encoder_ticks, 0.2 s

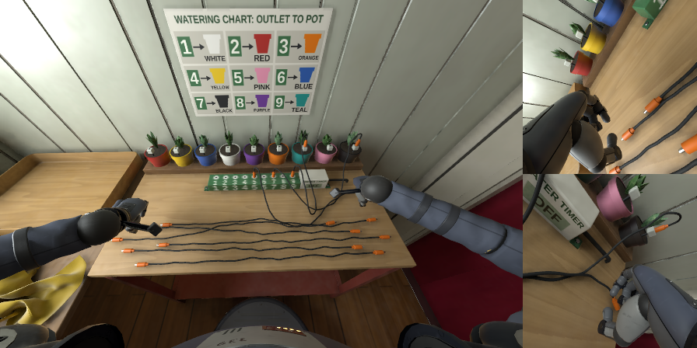R joints 41 64 -61 115 22 -79 55, 503 -375 40, -4 -36 -93, 99 -15 2, 10, tips 18 29 106, 18 65 108, 7 44 74, -10 40 66, -21 39 59. L joints 34 87 -66 133 19 -65 63, 401 405 55, 1 36 -93, -100 -2 -2, 10, tips 18 -29 107, 18 -64 108, 6 -43 74, -10 -40 66, -22 -39 60. Torso joints 682. Base. Head 0 48. Camera 129 0 592, 67 0 -74, 0 -100 0
2513,2780,1355,3357,2301,1151,2676,10,18,29,106,18,65,108,7,44,74,-10,40,66,-21,39,59,2440,3041,1293,3562,2262,1304,2768,10,18,-29,107,18,-64,108,6,-43,74,-10,-40,66,-22,-39,60,682,0,0,2048,2047,2594

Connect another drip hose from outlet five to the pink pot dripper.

2519,2761,1358,3322,2294,1119,2690,10,18,29,107,18,65,108,7,44,73,-10,40,65,-21,39,59,2440,3040,1293,3561,2262,1304,2767,10,18,-29,107,18,-65,108,6,-44,74,-10,-41,66,-21,-39,60,682,0,0,2048,2047,2594
